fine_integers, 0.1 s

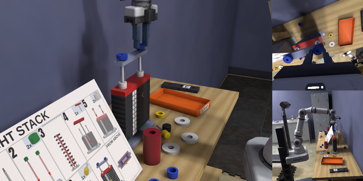R 529 -142 1141, 1 0 -100, -49 -87 0, 33. Camera 347 801 1378, 19 -90 -39, -98 -21 0
52872,-14222,114088,-30380,7933,-110,3267

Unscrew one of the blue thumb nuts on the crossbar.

52690,-14261,114353,-30394,8220,30,4231
